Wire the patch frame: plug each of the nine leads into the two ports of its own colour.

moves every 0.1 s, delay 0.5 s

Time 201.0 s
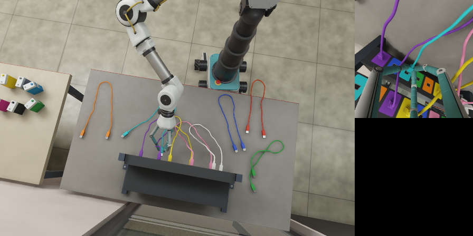C578 R486783269489570429599502487007t500480698i506502698m497502697e459705399

R499498491
R499498491
R499498492
hold
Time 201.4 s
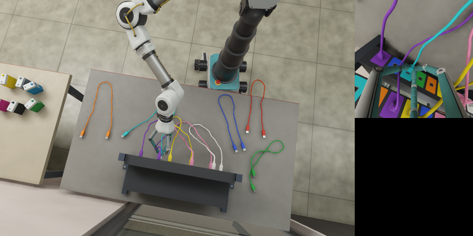C578 R485783265490575435599500485007t500480698i506502698m497502697e460704394

hold
R500498496
hold
hold
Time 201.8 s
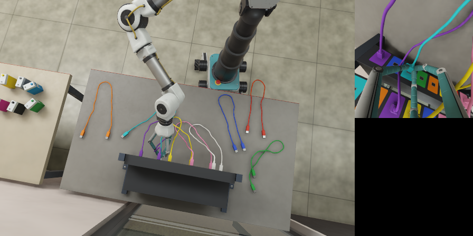C578 R484783263490576436599500484008t500480699i507501698m499502696e461704392

Rt500489500i507504500m489506503
Ri508505500m487508504
Rt500489499i508505499m486508504
Rt500493500i504503500m494504501
Rt500499501i498499501m501500500
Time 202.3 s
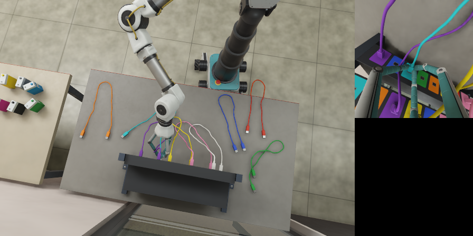C578 R484783263490576436599499484008t500480698i508501698m499502696e461704392

Rt500502501i496498501m505497499
Rm509494498
Ri497500500m504497499
Rt500499501m499500501
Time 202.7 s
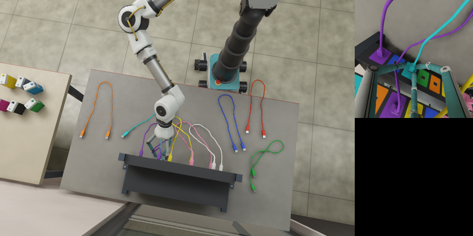C578 R484783261490576435599499484030t500468697i516505697m488508699e461704391

Ri498500501m496501502
Rm497501501
Rm499500500
hold
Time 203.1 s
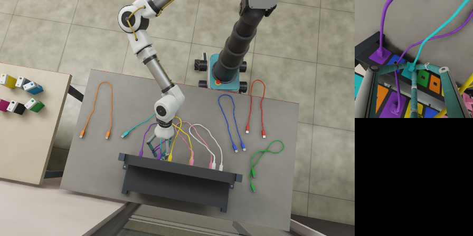C578 R484783261490576435599500485020t500471698i511504698m494505698e461704391

hold
R501500506503500499500
R502500511505501499500
R502501515507501499500
R503501516507501499500
R502500512i500501500
Rt500499500
hold
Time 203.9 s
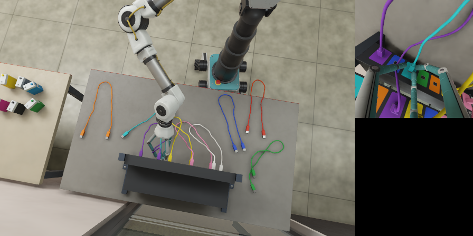C578 R484783262490576436599499484022t500471699i510504699m491506699e461704391

R501499501
hold
hold
hold
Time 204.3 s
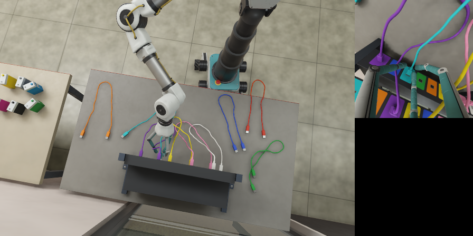C578 R484784267490581442599499483022t500470699i510504699m491506699e460702392

hold
R501499501
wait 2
Rt500507502i490495497m509494497
Rt500508502
Rt500510501
R501499501t500513499
Rt500513498
Rt500515496m506497497
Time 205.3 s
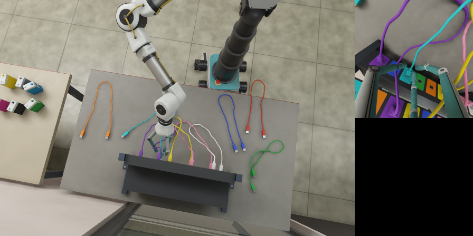C578 R485784267490581442599500483017t500472700i508504699m493504698e460702392

Rt500517495m510492495
Rt500517494m514487492
Rm512485492
Rm511482492
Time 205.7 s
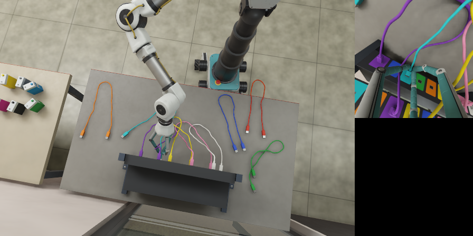C578 R484784267491581442599499483005t500484701i504501698m495505698e460702392

Rm509480492
hold
hold
R501497498
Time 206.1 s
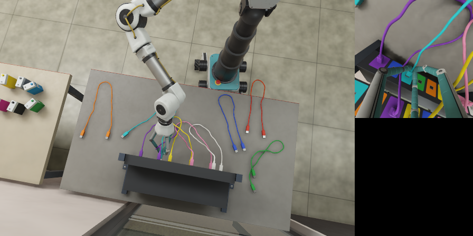C578 R485784267491581442599499483004t500488700i504503698m496506698e460702392

R501496496
R500496492
R499496489
R498496485500500500500
R498496482m505493498
R499496482m507489497
Rm506486498
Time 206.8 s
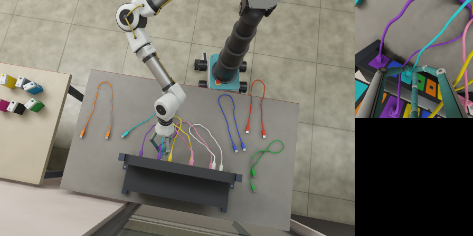C578 R485784267491581442599499483004t500487700i504502698m496505697e460702391

R502495489m505482497
R503495494
R503496497m507481494
R502498502
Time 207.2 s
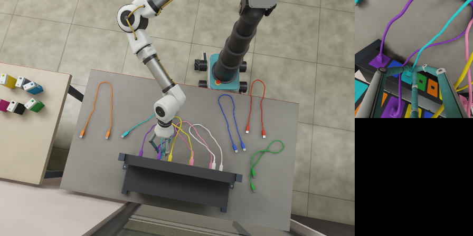C578 R484784265490582444598500482004t500488699i505502698m497507697e461703389

R502498502
hold
Rm506491496
Rm509487494
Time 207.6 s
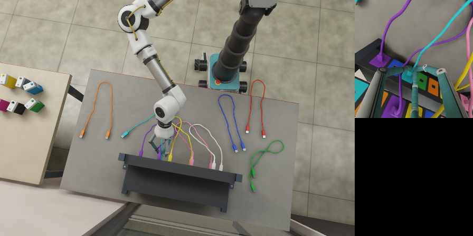C578 R484784265490582443598499482004t500488699i505502698m497506698e461703389

Rm510483493
Rm509480492
Rt500491499i503502501m505486494
Rt500494497m503488495
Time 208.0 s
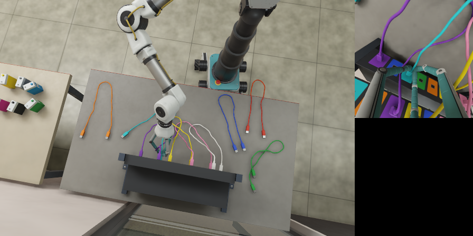C578 R484783265491581442599499483004t500487700i505502698m496505698e460702390

Rt500494497m501491496
Rt500491499m497497500
Rt500486501m495503502
Rt500491503m492507505
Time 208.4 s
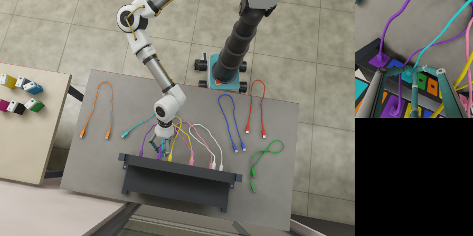C578 R485783265491581442599499483005t500486699i506501698m496504697e460702390

Rt500499502m492510504
Rt500503501m491511504
Rm498503501
Rm503495499
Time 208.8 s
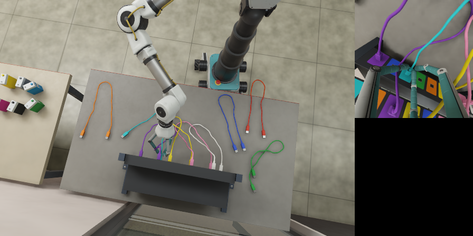C578 R485783265491581442599499483015t500472697i508504699m497503696e460702390

Rt500499500m504492499
Rm503494499
Rm502497500
Rm502496500
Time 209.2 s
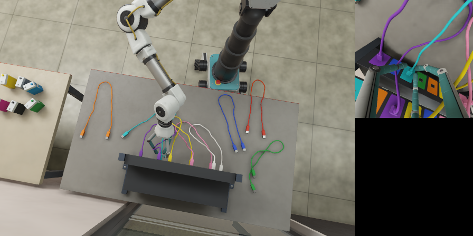C578 R484783265491581442599499483024t500472699i508504699m488514701e460702390

R501498502m503494499
R503492507m503493499
R504485514m504492498
R505475522
R506465528m505494496e482473518
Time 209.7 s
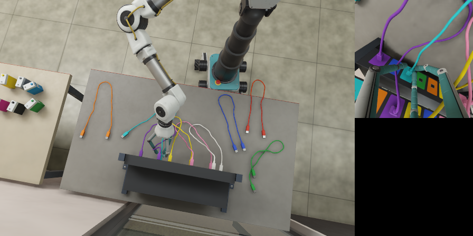C578 R485783265491581442599499483019t500472699i508504699m492506700e460702390

R506455525m500503499e483471516
R505447517m497506501e484468512
R504441510m496505502e488473508
R500441507500501500500e489473507
R487455509500506500500m499501501
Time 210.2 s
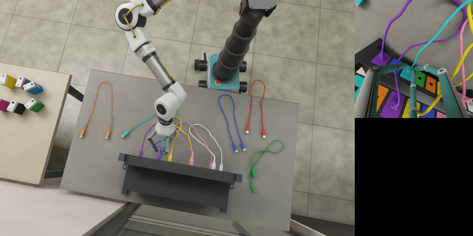C578 R485779269490581442599499483016t500472699i508504699m495498698e457698394

R471475512500512501500
R459502515501517501500
R454522515501519501500
R454536515500520501500
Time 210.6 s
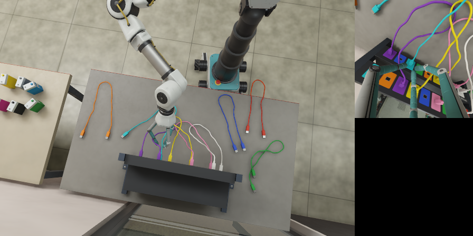C578 R486762275491581442599499483017t500472699i508504699m493503699e452689398

R455541513500520502500
R456543514500520502500
R456542514500520502500
R455543514500520501500
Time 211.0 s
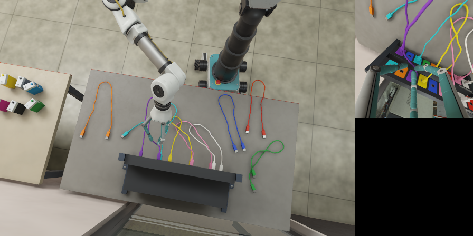C578 R477755278483581444596500470018t500472699i508504699m493504699e450685401

R456543513500520501500
R456542513501519501500
R460540512501518501500
R468536510501514501500
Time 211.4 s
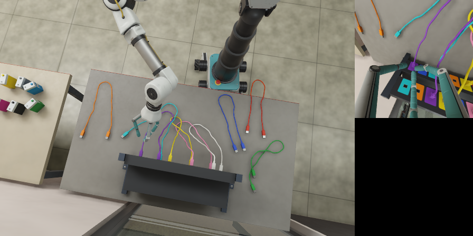C578 R461769283470581450587501450018t500472699i508504699m493504699e451689402

R479530507500510501500
R489518504
R497509503
hold
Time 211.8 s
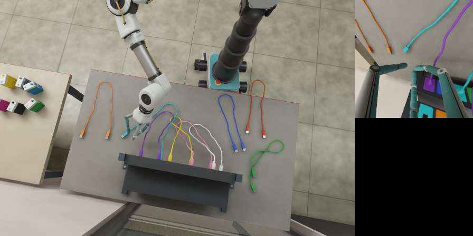C578 R445783287459581458574502432018t500472699i508504699m493504699e454695401

hold
R501498501
hold
hold
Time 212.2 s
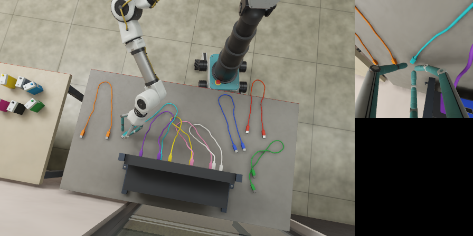C578 R438793289454581463566503425018t500472699i508504699m493504699e456700400

hold
R501497501
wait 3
R502506501
R502514501
R502519501
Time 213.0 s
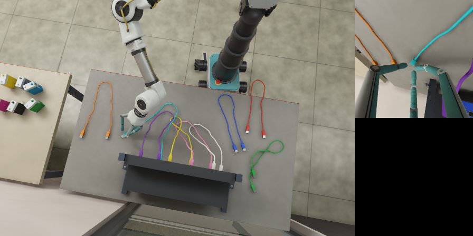C578 R437793289454581463566503425018t500472699i508504699m493504699e456700400

R501518502e505508496
R501512502
hold
hold
Ri501500501
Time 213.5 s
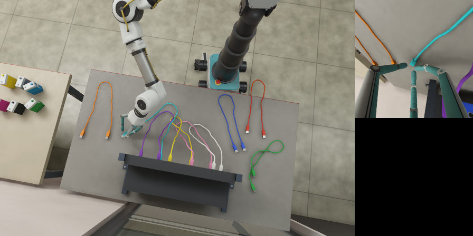C578 R438796290454581463565503424018t500472699i508504699m493504699e457702399

Ri501500502
Ri502501502
Rt500508502i502501501m507496497
Rt500517497i494496496
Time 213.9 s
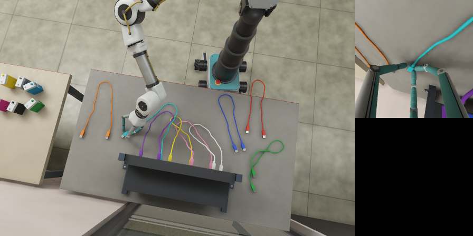C578 R438800290454581463566503424017t500472699i507504699m493504699e458703399

Rt500518495i491494495
Rt500519494i490494495m506496497
Rt500519494i490492494m510492494
Rt500519494i488488493m513488493
Ri488484493m512485493
Ri490482492m511483492
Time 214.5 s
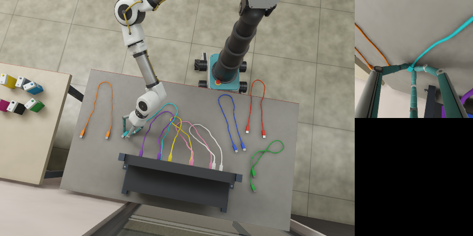C578 R438800290454581463566503425009t500480699i506504699m496504698e458703399

Ri491480492m510481492
hold
hold
hold
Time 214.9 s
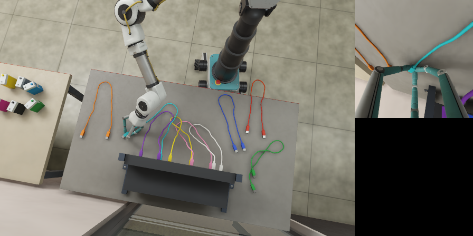C578 R438800290454581463566503425008t500484698i505506698m496506698e458703399

R501488501
R503477500500499500500
R508464497500494500500
R515456494500488500500
